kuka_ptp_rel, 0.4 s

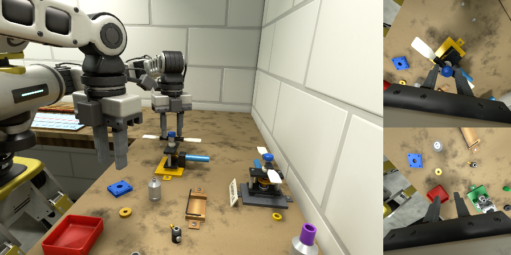R joints 140 42 -127 110 -56 80 -13, 393 -188 1021, 0 0 -100, 91 -41 0, 32. L joints 98 26 -85 90 97 -98 1, 463 86 972, 0 0 -100, 90 44 0, 38. Torso joints 345. Base. Camera 553 -536 1210, -5 94 -33, 100 6 3

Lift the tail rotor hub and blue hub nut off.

L: PTP_REL {A1 -0.03, A2 0.01, A3 -0.02, A4 0.02, A5 -0.05, A6 0.04, A7 0.00}
L: GRIP(0.0)
